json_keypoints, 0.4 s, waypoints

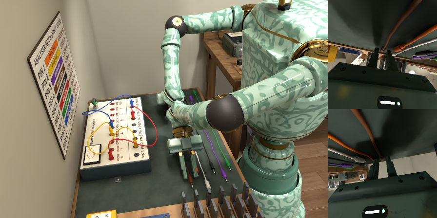R 438 -207 20, -1 -79 -61, 100 0 -1, 21. L 440 251 20, 0 78 -62, -100 0 -1, 21. Base. Camera 576 848 699, -9 -82 -56, -99 15 -6
{"right": {"points": [438.9, -111.6, 93.4, 417.2, -206.5, 20.3, 458.5, -206.6, 19.8]}, "left": {"points": [439.5, 157.4, 94.7, 419.3, 251.4, 19.9, 460.6, 251.4, 20.2]}, "base": [0.0, 0.0, 0.000]}

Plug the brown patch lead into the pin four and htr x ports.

{"right": {"points": [438.7, -111.8, 87.4, 417.3, -206.6, 14.0, 458.6, -206.6, 13.6]}, "left": {"points": [439.4, 157.9, 88.5, 419.5, 251.8, 13.6, 460.8, 251.7, 13.9]}}
